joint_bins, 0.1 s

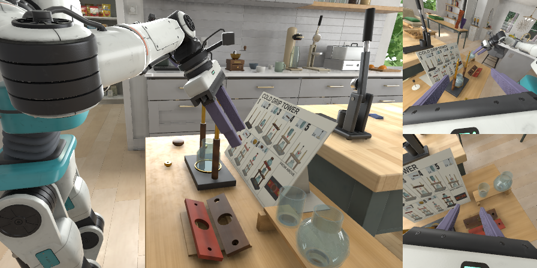R joints 65 66 -63 127 -126 88 91, 493 -311 247, 53 -12 -84, -52 -83 -21, 61. L joints 19 42 14 122 -73 87 -7, 404 176 387, 26 -89 -37, -83 -41 39, 128. Torso joints 395. Base. Camera 246 -810 448, 29 89 -35, 95 -30 3

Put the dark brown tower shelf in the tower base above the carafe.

122 128 128 126 126 126 141 105 128 128 128 128 128 128 128 255 128 128 128 128
